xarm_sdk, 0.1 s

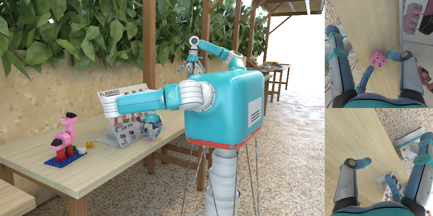R 440 -423 319, 3 1 -100, -29 96 0, 48, tips 0 -31 123, 96 0 109, 0 31 123, -96 0 109. L 382 101 28, 1 0 -100, 78 62 0, 41, tips 0 28 123, 94 0 111, 0 -27 122, -95 0 109. Base. Camera -390 1068 482, 57 -79 -24, -81 -59 1
right.set_servo_cartesian([439.9, -423.0, 318.9, -179.9, 1.8, -163.3])
right.set_gripper_position(325)
right.move_thumb(0.0, -31.0, 123.0)
right.move_index(95.6, 0.0, 108.8)
right.move_middle(0.0, 30.6, 123.5)
right.move_ring(-96.1, 0.0, 108.7)
left.set_servo_cartesian([382.1, 101.0, 28.4, 179.9, 0.4, 128.4])
left.set_gripper_position(279)
left.move_thumb(0.0, 28.3, 122.5)
left.move_index(94.0, 0.0, 110.6)
left.move_middle(0.0, -26.5, 122.3)
left.move_ring(-95.3, 0.0, 109.2)
base.move(0.0, 0.0, 0.0)

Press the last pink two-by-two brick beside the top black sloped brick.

right.set_servo_cartesian([439.6, -423.1, 319.2, -179.9, 1.8, -163.3])
right.set_gripper_position(321)
right.move_thumb(0.0, -30.8, 123.1)
right.move_index(95.3, 0.0, 109.0)
right.move_middle(0.0, 30.5, 123.5)
right.move_ring(-95.7, 0.0, 109.1)
left.set_servo_cartesian([381.5, 101.3, 18.0, 179.9, 0.4, 128.4])
left.set_gripper_position(240)
left.move_thumb(0.0, 25.4, 122.7)
left.move_index(96.5, 0.0, 108.1)
left.move_middle(0.0, -23.5, 123.3)
left.move_ring(-96.2, 0.0, 107.5)
